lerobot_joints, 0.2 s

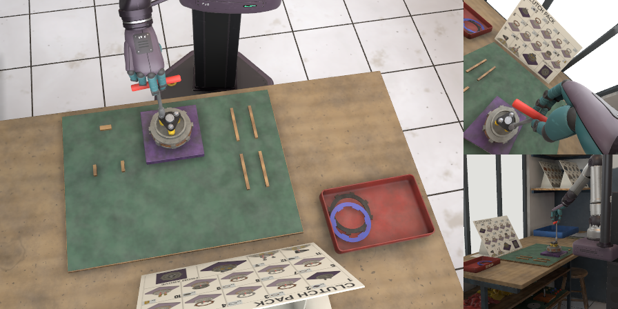R joints 40 9 11 114 43 35 -75, 473 -133 1072, 2 -1 -100, 97 24 2, 9, tips 15 34 124, 23 57 126, 6 58 126, -10 43 56, -22 42 51. Torso joints 706. Base. Camera 1056 -9 1949, -42 4 -90, 0 100 4
{"j1.pos": 40.3, "j2.pos": 8.9, "j3.pos": 11.2, "j4.pos": 114.2, "j5.pos": 43.0, "j6.pos": 35.1, "j7.pos": -75.2, "grip.pos": 10, "thumb_x.pos": 15.1, "thumb_y.pos": 33.5, "thumb_z.pos": 124.1, "index_x.pos": 23.4, "index_y.pos": 57.4, "index_z.pos": 125.5, "middle_x.pos": 6.5, "middle_y.pos": 58.1, "middle_z.pos": 125.5, "ring_x.pos": -10.0, "ring_y.pos": 42.7, "ring_z.pos": 56.1, "little_x.pos": -22.0, "little_y.pos": 42.3, "little_z.pos": 50.8, "t1.pos": 706.4, "forward.pos": 0.0, "left.pos": 0.0, "turn_left.pos": 0.0}

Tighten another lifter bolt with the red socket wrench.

{"j1.pos": 40.4, "j2.pos": 9.0, "j3.pos": 11.2, "j4.pos": 114.2, "j5.pos": 43.2, "j6.pos": 35.0, "j7.pos": -75.3, "grip.pos": 0, "thumb_x.pos": 16.8, "thumb_y.pos": 50.6, "thumb_z.pos": 118.1, "index_x.pos": 21.8, "index_y.pos": 49.0, "index_z.pos": 122.5, "middle_x.pos": 6.1, "middle_y.pos": 49.8, "middle_z.pos": 121.5, "ring_x.pos": -10.1, "ring_y.pos": 42.9, "ring_z.pos": 56.1, "little_x.pos": -21.7, "little_y.pos": 42.3, "little_z.pos": 50.7, "t1.pos": 706.4, "forward.pos": 0.0, "left.pos": 0.0, "turn_left.pos": 0.0}
